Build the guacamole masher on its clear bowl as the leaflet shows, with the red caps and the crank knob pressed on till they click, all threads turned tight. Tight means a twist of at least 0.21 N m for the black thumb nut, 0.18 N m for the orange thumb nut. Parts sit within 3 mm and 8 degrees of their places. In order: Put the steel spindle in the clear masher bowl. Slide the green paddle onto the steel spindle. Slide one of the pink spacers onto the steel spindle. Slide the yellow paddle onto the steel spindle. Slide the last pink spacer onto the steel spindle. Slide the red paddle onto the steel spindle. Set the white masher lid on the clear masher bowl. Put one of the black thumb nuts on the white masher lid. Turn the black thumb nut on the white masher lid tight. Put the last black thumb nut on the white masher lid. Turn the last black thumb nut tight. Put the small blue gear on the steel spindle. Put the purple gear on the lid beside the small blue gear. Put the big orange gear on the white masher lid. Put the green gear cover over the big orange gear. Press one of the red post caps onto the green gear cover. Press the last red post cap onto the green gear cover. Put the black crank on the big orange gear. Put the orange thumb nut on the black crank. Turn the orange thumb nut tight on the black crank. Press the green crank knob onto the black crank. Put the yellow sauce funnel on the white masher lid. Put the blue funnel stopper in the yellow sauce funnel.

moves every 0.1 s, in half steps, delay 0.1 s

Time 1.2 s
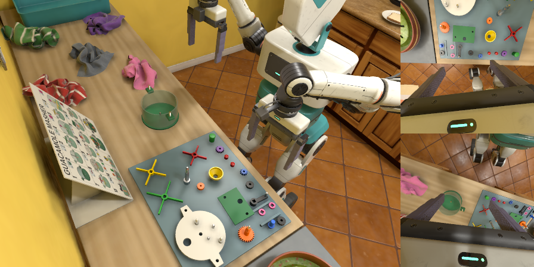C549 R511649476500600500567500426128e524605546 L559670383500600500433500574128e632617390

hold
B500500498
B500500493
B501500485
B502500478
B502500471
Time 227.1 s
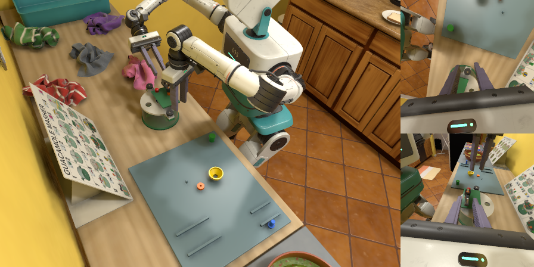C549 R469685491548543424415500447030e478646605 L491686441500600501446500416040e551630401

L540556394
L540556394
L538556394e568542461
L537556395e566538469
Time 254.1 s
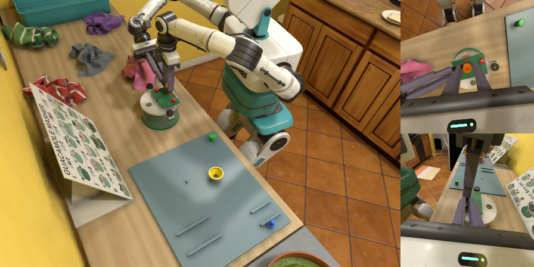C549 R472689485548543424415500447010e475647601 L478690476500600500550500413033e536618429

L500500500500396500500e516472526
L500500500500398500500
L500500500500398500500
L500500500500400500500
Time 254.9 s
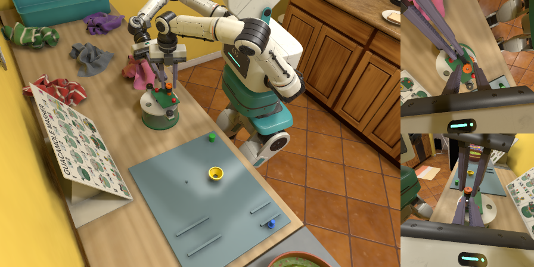C549 R472689485548543424415500447010e475647601 L478690476500600500599500515033e542610438

hold
hold
hold
L500500500500504500500
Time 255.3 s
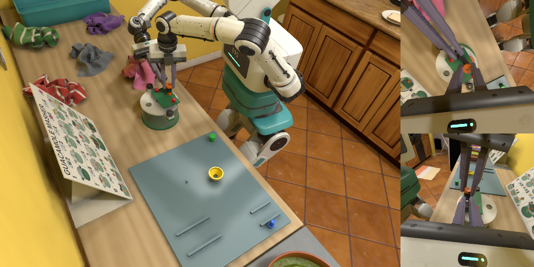C549 R472689485548543424415500447010e475647601 L478690476500600500599500515024e542610438

L500500500500536500500
L500500500500576500500
L500500500500598500500
L500500500500602500500e487522477
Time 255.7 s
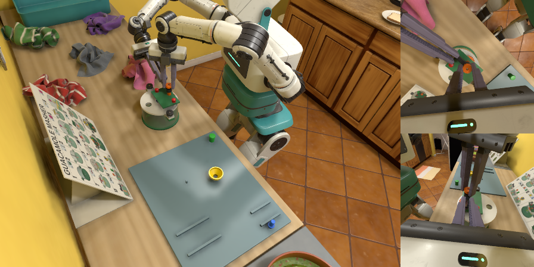C549 R472689485548543424415500447010e475647601 L478690476500600500597500476024e540612435

L500500500500602500500
L500500500500604500500
L500500500500604500500
L500500500500602500500
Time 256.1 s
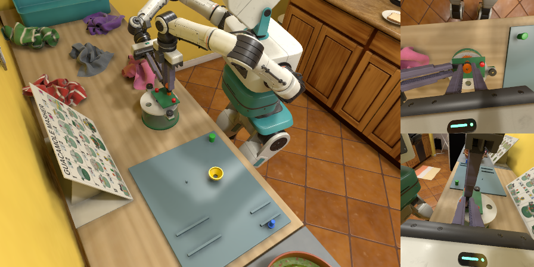C549 R472689485548543424415500447010e475647601 L478690476500600500551500414023e537617430

L500500500500602500500
L500500500500602500500e490520485
L500500500500602500500
L500500500500604500500
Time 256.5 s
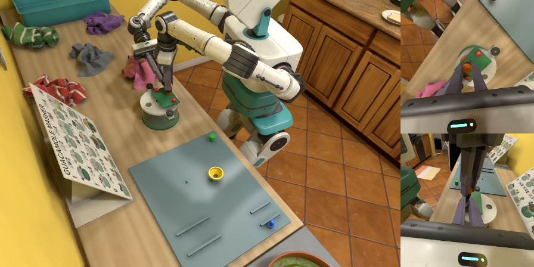C549 R472689485548543424415500447010e475647601 L478690476500600500476500403023e534623426

L500502500500604500500
L500500500500602500500
L500500500500602500500e492518494
L500500500500604500500
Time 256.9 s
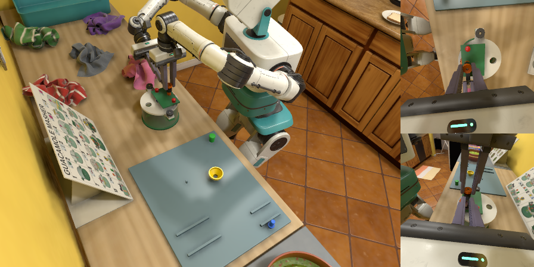C549 R472689485548543424415500447010e475647601 L478690476500600500414500448023e531628423

L500500500500604500500
L500500500501602498500
L500500500501602498500
L499500502500604500500e493516496
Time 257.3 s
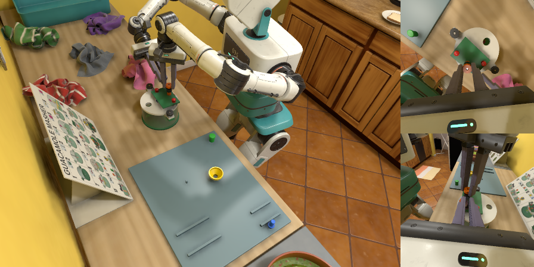C549 R472689485548543424415500447010e475647601 L478690476500600500403500524023e529633422

L500500500500604500500
L500500500500602500500
L500500500500602500500
L500500500500604500500
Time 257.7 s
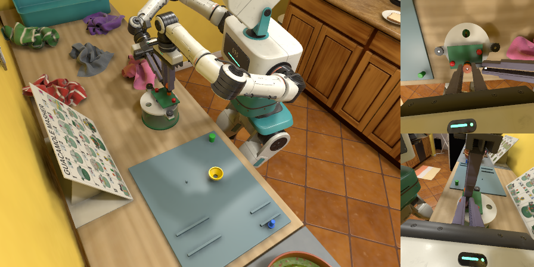C549 R472689485548543424415500447010e475647601 L478690476500600500448500586023e527637421

L500500500500604500500e496512500
L500500500500602500500
L500500500500602500500
L500500500500600500500
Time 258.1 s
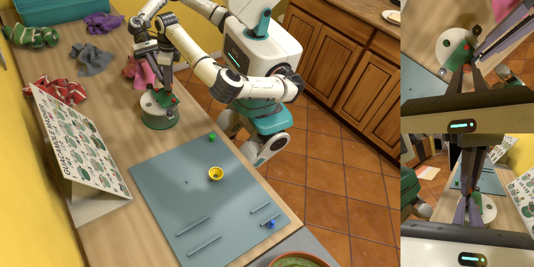C549 R472689485548543424415500447010e475647601 L478690476500600500524500597023e526641421

L502500501500568500500
L502500501500526500500
hold
L500500500500500500500
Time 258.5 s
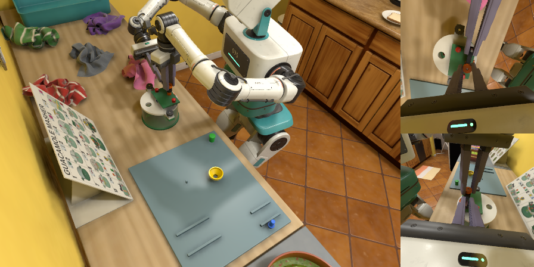C549 R472689485548543424415500447010e475647601 L478690476500600500560500580023e525643421

L500500500500500500510
hold
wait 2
L500500500500498500500
L500500500500464500500
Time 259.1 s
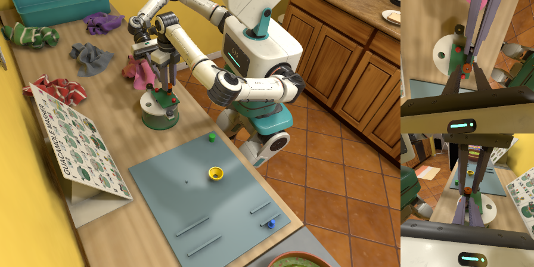C549 R472689485548543424415500447010e475647601 L478690476500600500560500580033e525643421

L500500500500422500500
L500500500500402500500e507482499
L500500500500398500500
L500500500500398500500
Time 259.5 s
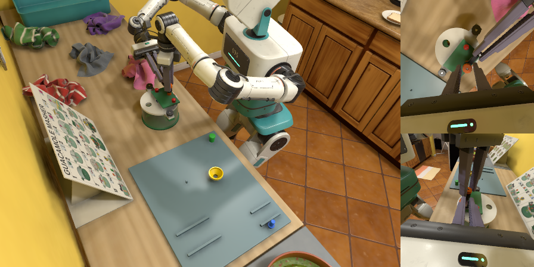C549 R472689485548543424415500447010e475647601 L478690476500600500507500600033e526641421

L500500500500398500500
L500500500500396500500e510478503
L500500500500396500500
L500498500500396500500
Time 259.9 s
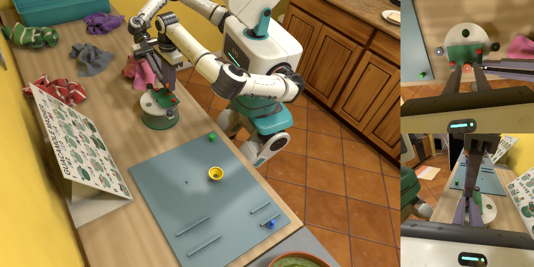C549 R472689485548543424415500447010e475647601 L478690476500600500434500575033e527637421

L500500500500398500500
L497500501502398501500
L500500500502398501500e512476504
L501500498500396500500
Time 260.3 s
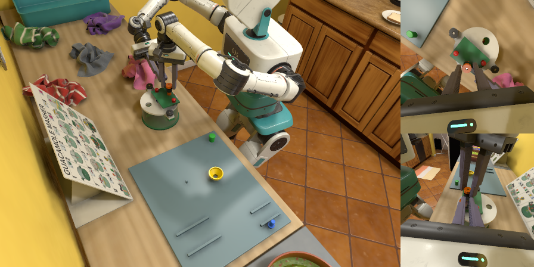C549 R472689485548543424415500447010e475647601 L478690476500600500400500506033e529633422

L500500500500396500500
L499500502500398500500
L500500500500398500500
L500500500500396500500e513474509
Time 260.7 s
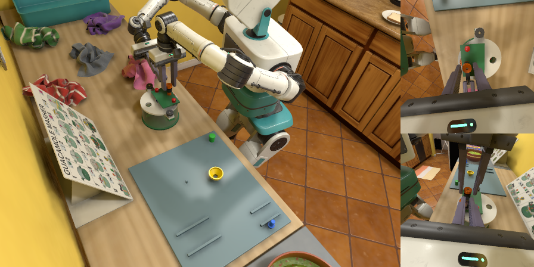C549 R472689485548543424415500447010e475647601 L478690476500600500425500434033e531628423

L500500500500396500500
L500500500500398500500
L500500500500398500500
L500500500500398500500e516472517
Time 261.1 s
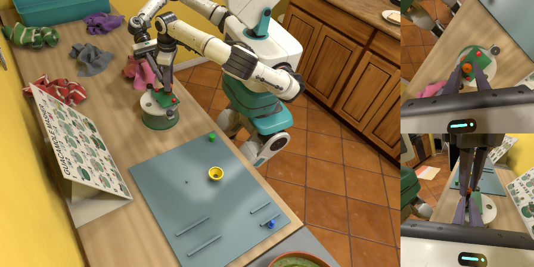C549 R472689485548543424415500447010e475647601 L478690476500600500494500400033e534623426

L500500500500398500500
L500498500500396500500
L500498500500396500500
L500500500500398500500
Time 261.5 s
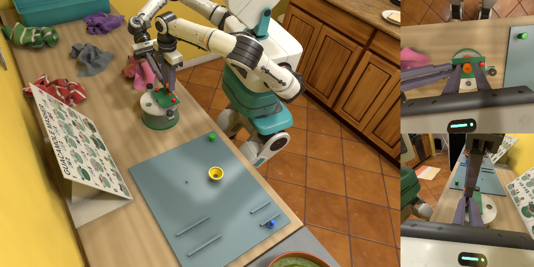C549 R472689485548543424415500447010e475647601 L478690476500600500567500426033e537618429

L500500500500398500500
L500500500500398500500e517472532
L500500500500400500500
L500500500500432500500
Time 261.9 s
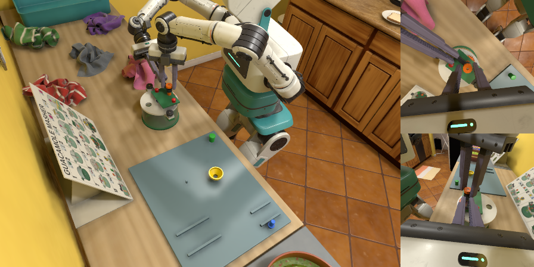C549 R472689485548543424415500447010e475647601 L478690476500600500600500494033e540612435

L500500500498474499500
hold
L500500500500500500467
hold
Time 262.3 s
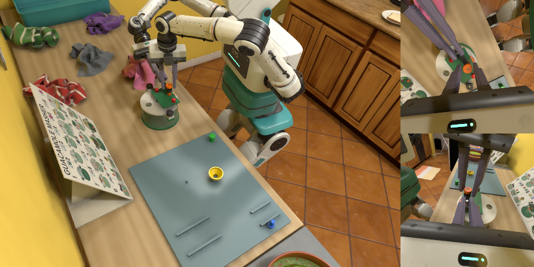C549 R472689485548543424415500447010e475647601 L478690476500600500599500516033e542610438

hold
hold
hold
hold
L500500500500504500500
